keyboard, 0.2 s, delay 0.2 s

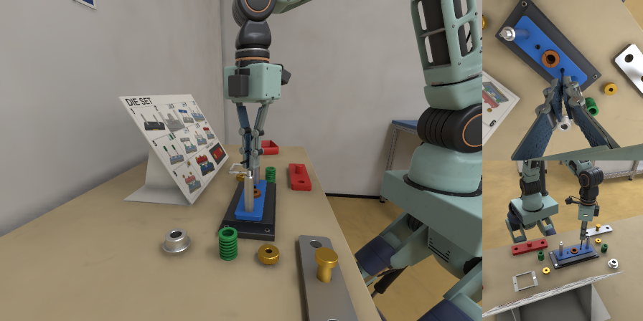R 20 137 436, -1 100 -1, 77 0 -64, 4. Base. Camera 272, 0 30 95, 100 1 0

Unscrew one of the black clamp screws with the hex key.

> f1 x4
